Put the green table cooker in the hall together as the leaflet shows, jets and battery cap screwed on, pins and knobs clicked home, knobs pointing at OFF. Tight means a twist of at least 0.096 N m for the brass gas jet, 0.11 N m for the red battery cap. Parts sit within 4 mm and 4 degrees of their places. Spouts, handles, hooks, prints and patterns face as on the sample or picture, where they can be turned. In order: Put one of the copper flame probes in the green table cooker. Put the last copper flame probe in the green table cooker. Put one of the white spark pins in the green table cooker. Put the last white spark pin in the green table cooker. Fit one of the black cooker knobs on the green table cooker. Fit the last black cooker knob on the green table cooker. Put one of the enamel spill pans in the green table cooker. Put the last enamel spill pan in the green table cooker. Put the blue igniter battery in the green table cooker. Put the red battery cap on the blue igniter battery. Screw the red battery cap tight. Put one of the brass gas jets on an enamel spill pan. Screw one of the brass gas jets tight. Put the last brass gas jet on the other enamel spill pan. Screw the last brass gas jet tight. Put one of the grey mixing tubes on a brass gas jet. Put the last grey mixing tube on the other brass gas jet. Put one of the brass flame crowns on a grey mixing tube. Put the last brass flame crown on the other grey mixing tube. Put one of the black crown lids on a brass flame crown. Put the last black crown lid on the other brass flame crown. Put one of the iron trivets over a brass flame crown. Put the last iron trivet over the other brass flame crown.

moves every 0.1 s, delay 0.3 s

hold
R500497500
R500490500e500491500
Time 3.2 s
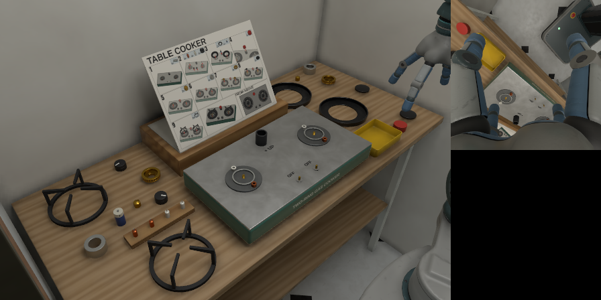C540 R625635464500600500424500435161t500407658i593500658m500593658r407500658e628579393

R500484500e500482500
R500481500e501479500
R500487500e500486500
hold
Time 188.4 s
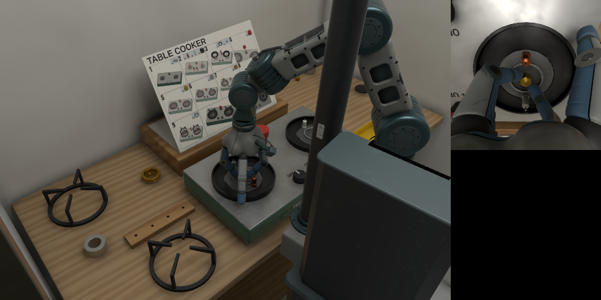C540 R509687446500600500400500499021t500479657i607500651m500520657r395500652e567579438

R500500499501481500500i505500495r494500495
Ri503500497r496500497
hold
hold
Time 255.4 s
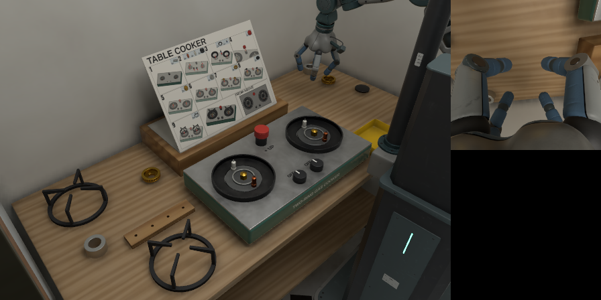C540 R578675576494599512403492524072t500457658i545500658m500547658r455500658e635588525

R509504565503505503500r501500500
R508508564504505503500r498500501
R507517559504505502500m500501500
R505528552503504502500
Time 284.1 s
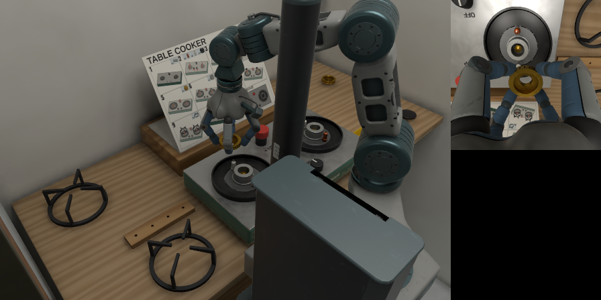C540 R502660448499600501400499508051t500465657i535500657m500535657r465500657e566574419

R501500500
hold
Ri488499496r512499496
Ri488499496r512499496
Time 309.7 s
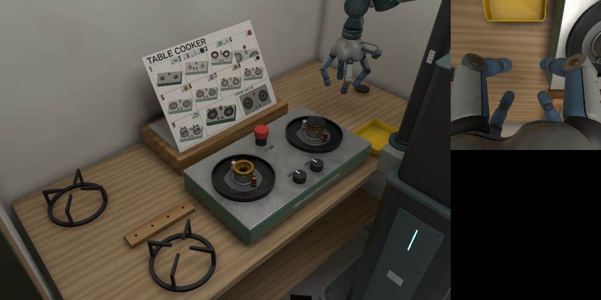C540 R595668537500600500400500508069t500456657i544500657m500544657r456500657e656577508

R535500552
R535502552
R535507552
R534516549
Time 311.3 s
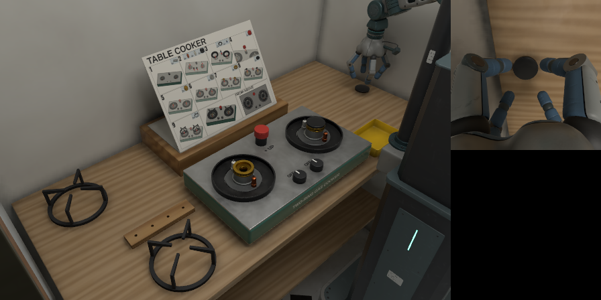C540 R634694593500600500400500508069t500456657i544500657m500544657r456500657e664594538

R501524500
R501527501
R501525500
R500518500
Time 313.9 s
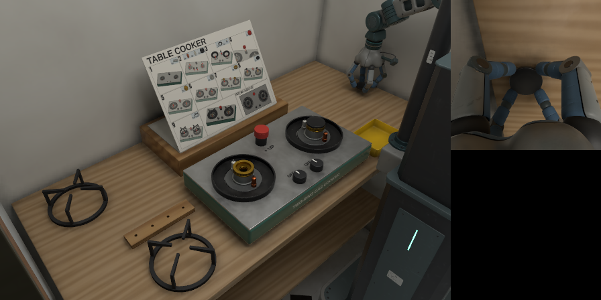C540 R633702590500600500400500508052t500464656i535500657m500536657r464500656e663595538

R496457452499501500500
R495458453
R495459454
R496465460499500499500
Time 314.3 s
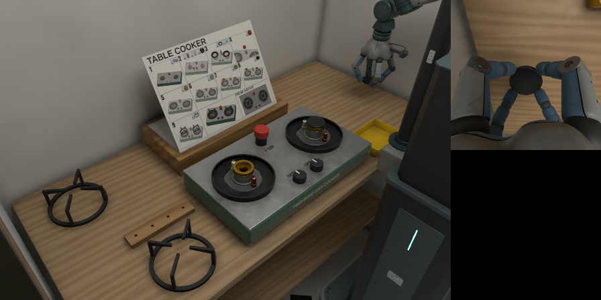C540 R631685572500600501400500508052t500464656i536500657m500536657r464500656e669582522

R497474470
R498485482
R499493493
hold
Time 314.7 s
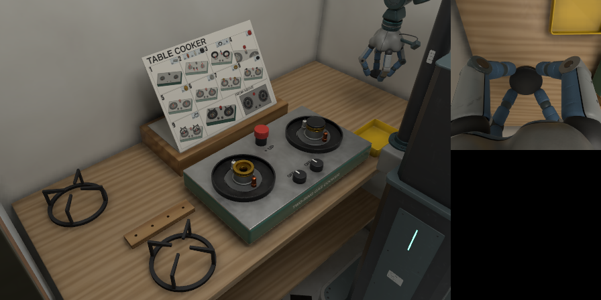C540 R630668553500600501400500509052t500464656i536500657m500536657r464500656e677574506

hold
R500500500
hold
B496500500
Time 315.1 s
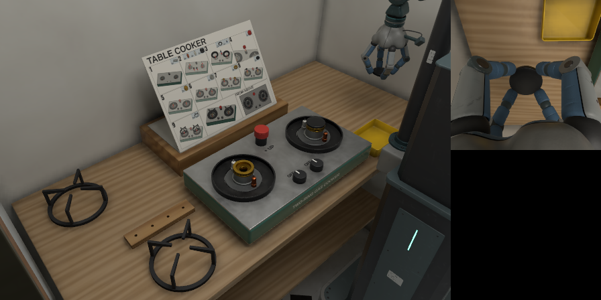C540 R629664549500600500400500509052t500464656i536500657m500536657r464500656e679573503

B490500500
B483500500
B476500501
B468500501
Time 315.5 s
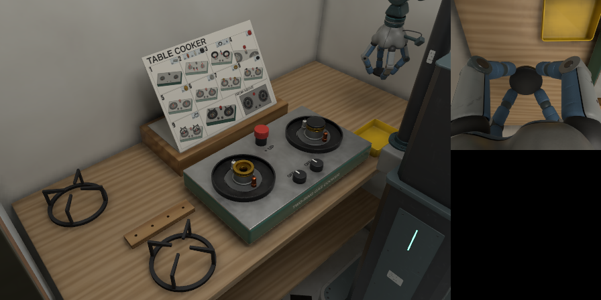C540 R629664549500600500400500509052t500464656i535500657m500536657r464500656e678573503

B462500501
B456500501
B451500501
B445500501
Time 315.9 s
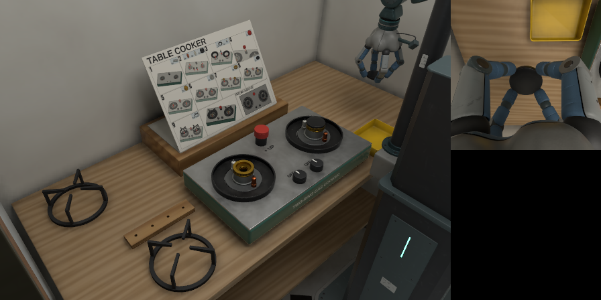C540 R621664542500600500400500509052t500464656i535500657m500536657r464500656e671573497

B441500502
B437500502
B434500502
B431500502
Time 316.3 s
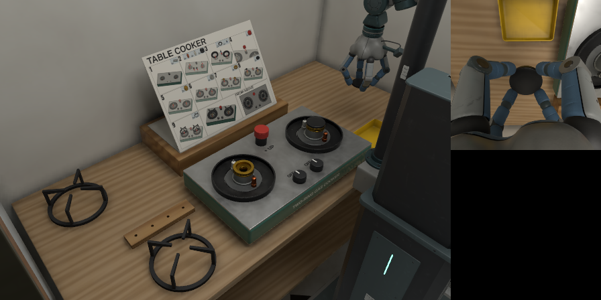C540 R605664528500600500400500509052t500464656i535500657m500536657r464500656e654573483

B429500502
B428500502
B428500501
B429500501
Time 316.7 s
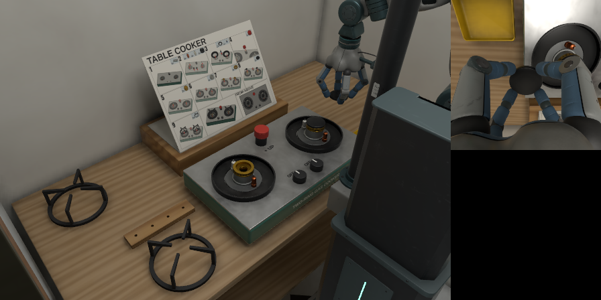C540 R582664509500600500400500508052t500464656i536500657m500536657r464500656e632573465

B430500502
B431500502
B433500502
B437500501
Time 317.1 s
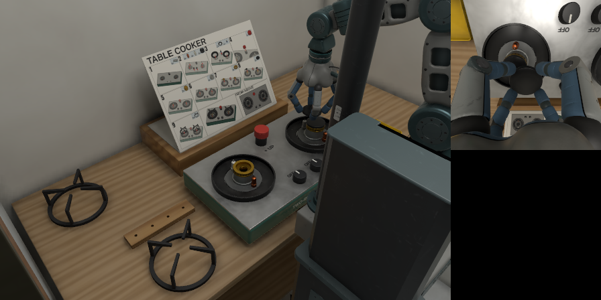C540 R558664489500600500400500508052t500464656i536500657m500536657r464500656e608573444

B441500501
B446500501
B451500501
B456500501
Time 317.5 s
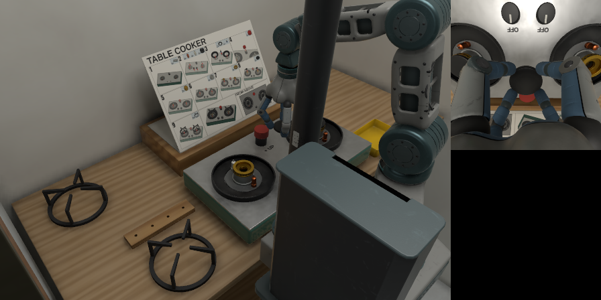C540 R535664469500600500400500508052t500464656i536500657m500536657r464500656e586573425

B462500501
B469500501
B476500501
B483500500
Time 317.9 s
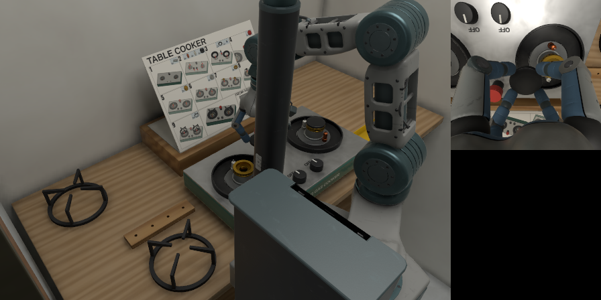C540 R518664455500600500400500507052t500464656i536500657m500536657r464500656e569573411

B490500500
hold
hold
R501497500500501500500
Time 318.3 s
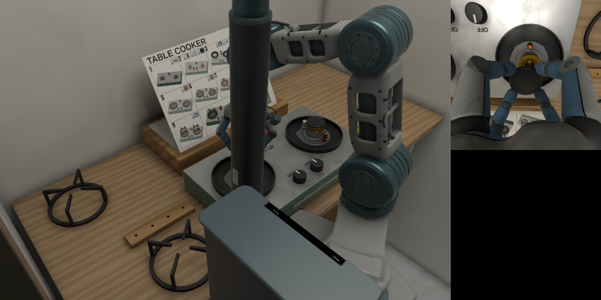C540 R510664448500600500400500507052t500464656i536500657m500536657r464500656e560573403

R500495498
R500496498500501501500
hold
hold
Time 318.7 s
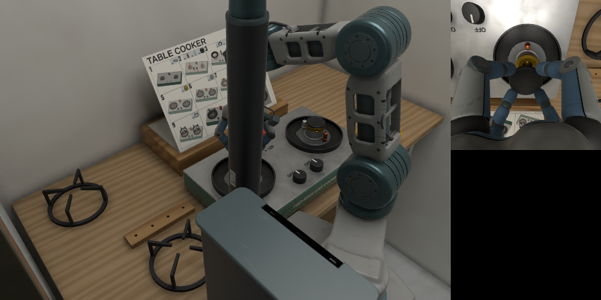C540 R509664447500600500400500507052t500464656i535500657m500536657r464500656e560573403

hold
hold
hold
hold
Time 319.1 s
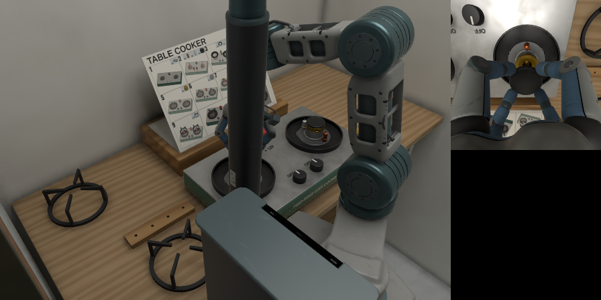C540 R509663447499600500400499508052t500464656i536500657m500536657r464500656e561573402

R498499500
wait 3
R500512499
R500524498
R500531499
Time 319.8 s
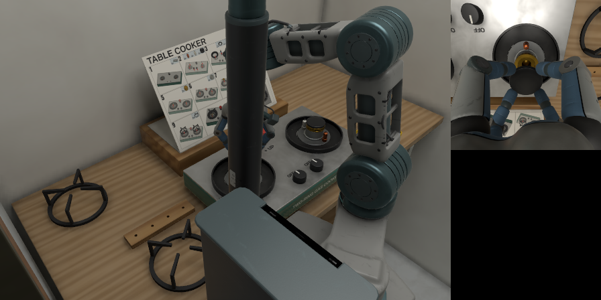C540 R509663447499600500400499508052t500464656i535500657m500536657r464500656e560573402

R501529500
R501523500
R500514499
R500506499
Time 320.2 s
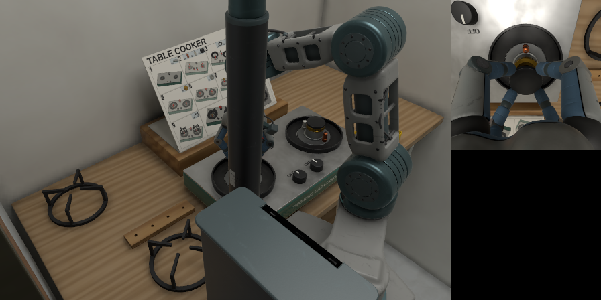C540 R509671446500600500400500508052t500464656i535500657m500536657r464500656e558574404

hold
hold
Rt500503499i493500498m500494498r507500498
R500499500t500499500i499500500m500499500r499500500
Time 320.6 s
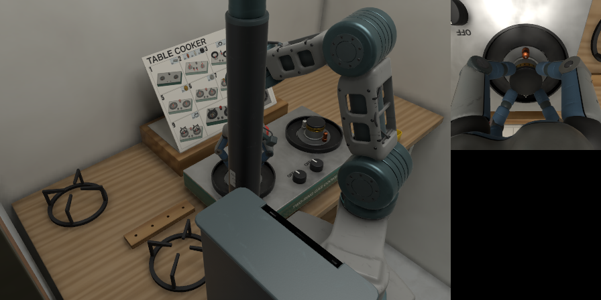C540 R509678446499600500400499508052t500464656i535500657m500536657r464500656e556575407

Rt500498500i502500500m500502500r498500500
R500497500t500496500i504500500m500504500r496500500
R500488500t500493500i508500500m500507500r493500500
R497479497500500499500m500507500
R484477484500501498500t500495501r495500501
R470482470500501497500t500498501
R460488460499501497500
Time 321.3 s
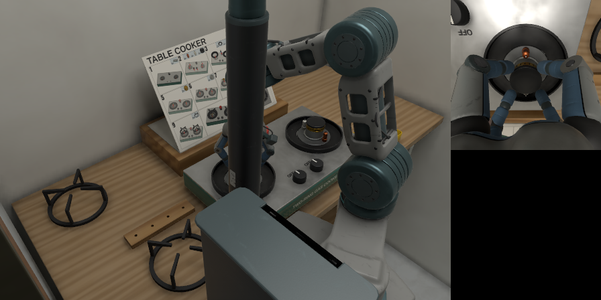C540 R509676446499600500400499508061t500460656i540500657m500540657r460500657e556574406

R457494456499502497500
R456498455499502497500
R455500455499502496500
R456501455499502496500m500500501
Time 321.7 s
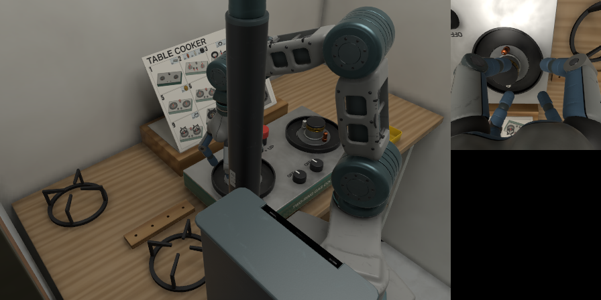C540 R498668436503600500401503510071t500455657i544500657m500545657r455500658e553573403

R456502456499501497500
R457505456499501497500
R458510457500502497500
R461520461500502498500
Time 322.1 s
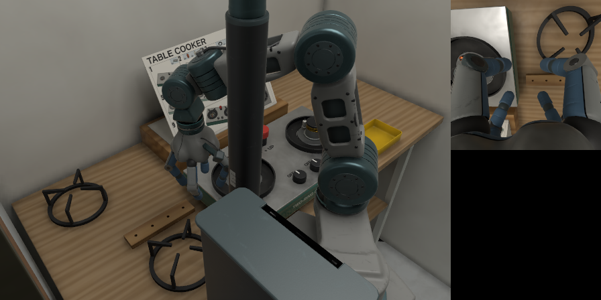C540 R480668417508600499401508513071t500455657i545500657m500545657r455500658e538574401

R468527467499501498500
R480528479
R490524491
R498514498500500501500
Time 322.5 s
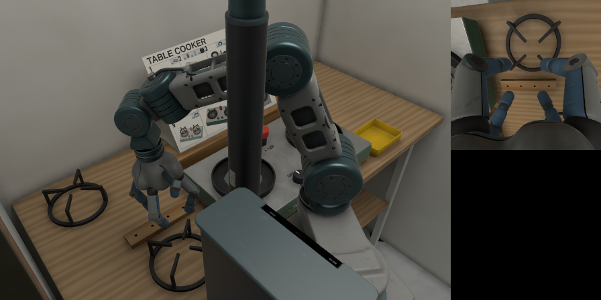C540 R464671402512599499402513515071t500455657i545500657m500545658r455500658e520578397

hold
hold
hold
hold
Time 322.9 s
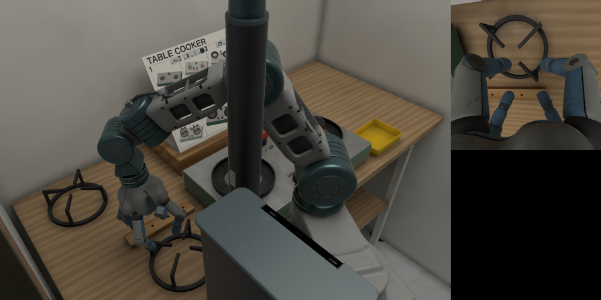C540 R457682394514599498402515516071t500455657i545500657m500545658r455500658e510582395

R500508500
R500517500
R500524500
R500525500
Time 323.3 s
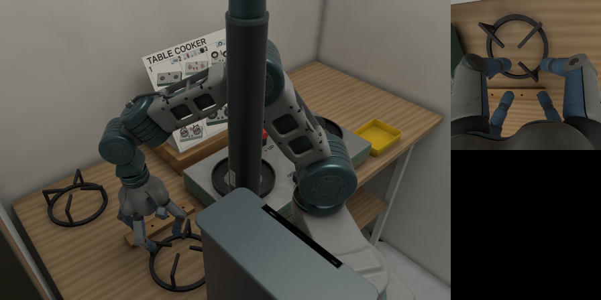C540 R457682394514599498402514516071t500455657i545500657m500545658r455500658e511582395

R500523500
R500518500
R500510500
hold
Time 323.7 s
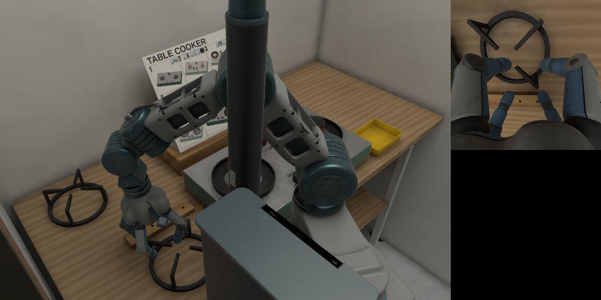C540 R457691394514599498402514516071t500455657i545500657m500545658r455500658e507585395

hold
R500500500
hold
Rt500512500i488500500m500487500r512500500
hold
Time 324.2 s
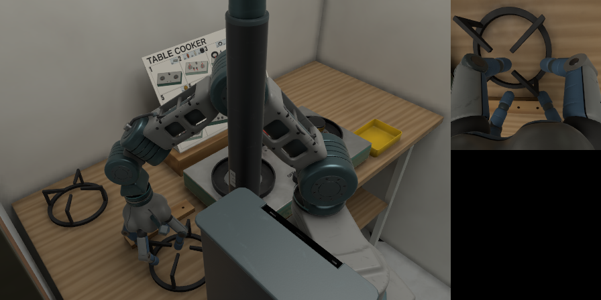C540 R456696394514599498402514516071t500455657i545500657m500545658r455500658e504587395

Rt500512500i488500500m500487500r513500500
Rt500506498i492500497m500488496r509500497
Rt500522490i472500486m500465483r529500485
Rt500535479i456500469m500447464r544500468
Rt500539477i458500468m500444459r542500467
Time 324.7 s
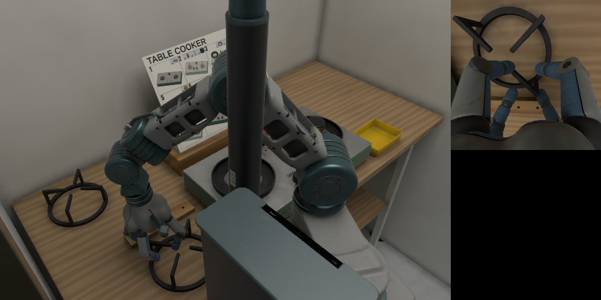C540 R456696394514599498402514516057t500463659i533500657m500539659r467500658e504587395

R501498500i478500483m500445459r522500483
R501491500i480500485r520500485
R500481500t500538479
R500467500m500445459
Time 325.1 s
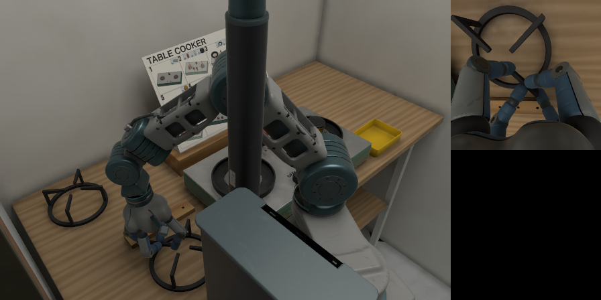C540 R456696394513599498402513516054t500464656i510500646m500536658r491500645e504587395

R501452501
R504442505
R507439510500499499500
R514444518
